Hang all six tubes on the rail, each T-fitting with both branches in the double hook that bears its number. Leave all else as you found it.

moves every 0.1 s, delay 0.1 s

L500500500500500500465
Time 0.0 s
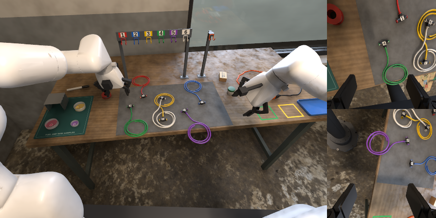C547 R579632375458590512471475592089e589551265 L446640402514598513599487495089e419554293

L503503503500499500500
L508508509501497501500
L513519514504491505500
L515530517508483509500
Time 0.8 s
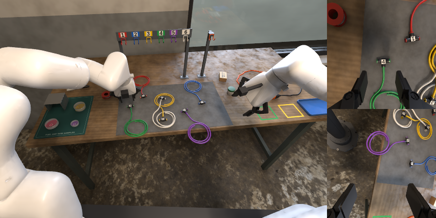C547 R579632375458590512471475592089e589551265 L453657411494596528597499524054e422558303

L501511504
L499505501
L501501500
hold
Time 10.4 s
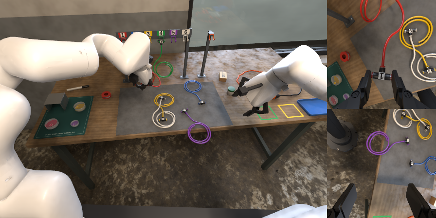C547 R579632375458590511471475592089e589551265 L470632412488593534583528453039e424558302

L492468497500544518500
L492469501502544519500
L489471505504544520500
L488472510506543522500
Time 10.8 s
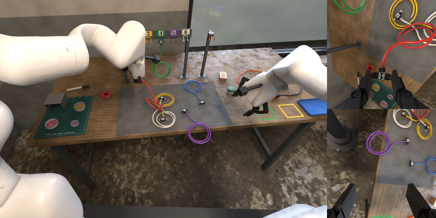C547 R579632375458590512471475592089e589551265 L467619411487589543527545415039e423554293

L486475515507541524500
L486480518507540525500
L485483522507540528500
L486485525507539529500
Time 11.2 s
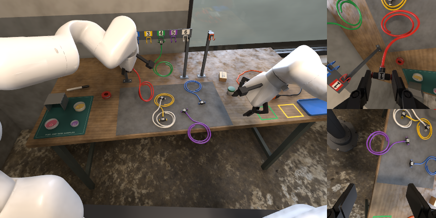C547 R579632375458590512471475592089e589551265 L461609418488580559458550424039e422553288

L486487527508537531500
L484490530509535532500
L486493535509532532500
L486493542510528531500e488509529
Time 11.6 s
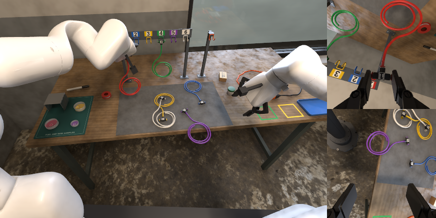C547 R579632375458590512471475592089e589551265 L455604430490567573409524466039e420553290

L486494547508518521500
L490497545505509510500
L495498534
L497500521
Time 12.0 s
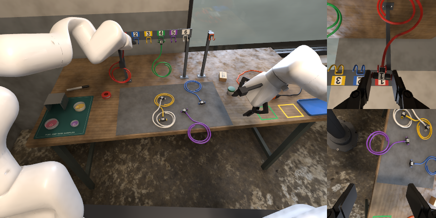C547 R579632375458590512471475592089e589551265 L450602448491557581401500490039e416559304

L499499510
hold
hold
hold
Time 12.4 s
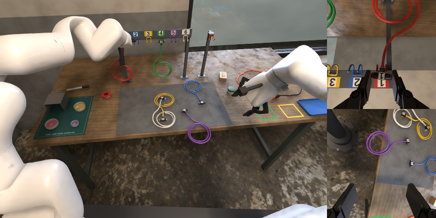C547 R579632375458590512471475592089e589551265 L450602452492557582401500489039e415561309

hold
hold
L499501510500500501500
L498502519
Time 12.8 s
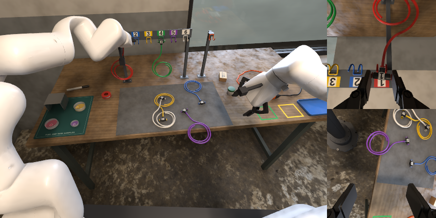C547 R579632375458590512471475592089e589551265 L450602453491557582401500489039e415561309

L497508520
L498512515
L499514509
L500508504501500500515
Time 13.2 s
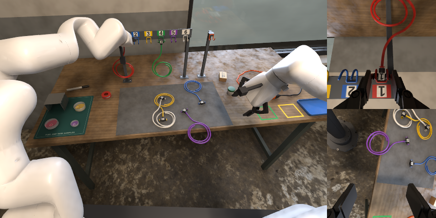C547 R579632375458590512471475592089e589551265 L449605460491557581401499489039e415566316

L500504500
L500504500
hold
hold
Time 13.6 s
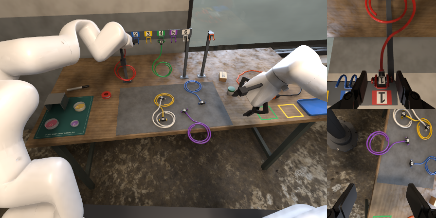C547 R579632375458590512471475592089e589551265 L449607461491557582401500489054e415567317

hold
hold
hold
hold
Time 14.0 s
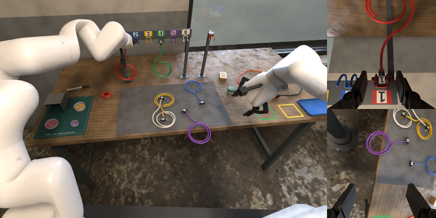C547 R579632375458590512471475592089e589551265 L449607461491557582401500489054e415567317

hold
hold
hold
hold
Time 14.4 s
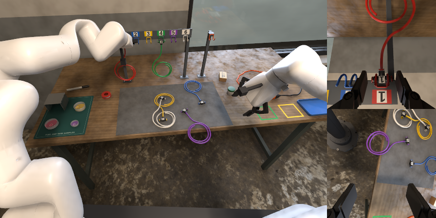C547 R579632375458590512471475592089e589551265 L449607461491557582401500489054e415567317

hold
L501497491
L503496480500500499500
L511501466501496493500
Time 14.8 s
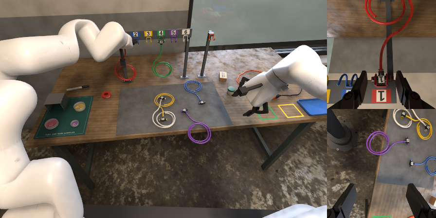C547 R579632375458590511471475592089e589551265 L449607458491557582401500489054e415566316

L518513459500491486500
L521522460499484477500
R500500500 L519522467498478468465
L519526471494475463500
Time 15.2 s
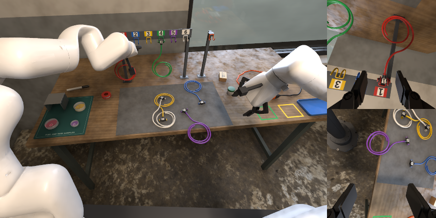C547 R579632375458590511471475592089e589551265 L456612442492559581407526472054e418559304

L520525472491474462500
L521524473489473463500
L520525474487472465500
L519526475486470466500
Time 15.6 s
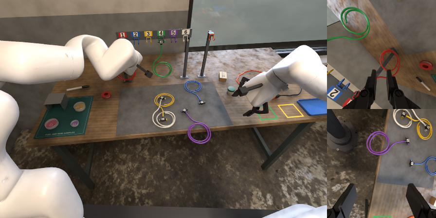C547 R579632375458590512471475592089e589551265 L465623430498572570451560437019e419557300

L520525474485469468500
L520526475484468470500
L519526476483466471500
L519527477483465474500
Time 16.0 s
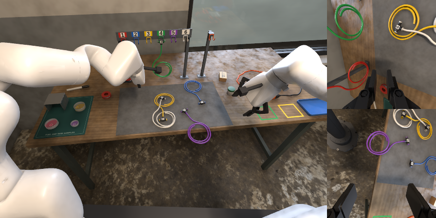C547 R579632375458590512471475592089e589551265 L473634419507585553515551416019e421556299

L520528476482465476500
L521531476481465479500
L520533477481466482500
L522536480486476488500
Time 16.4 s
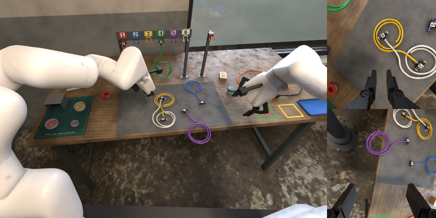C547 R579632375458590512471475592089e589551265 L482646409514593534570515430019e422558302

L520538484491486493500e502509517
L514531491496494497500
L507519498
L504507501
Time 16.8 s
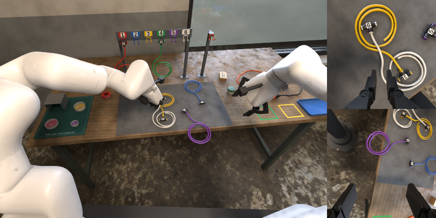C547 R579632375458590512471475592089e589551265 L489660403517595526583500444019e424561309

hold
L499500501
hold
L500502501
L502511504
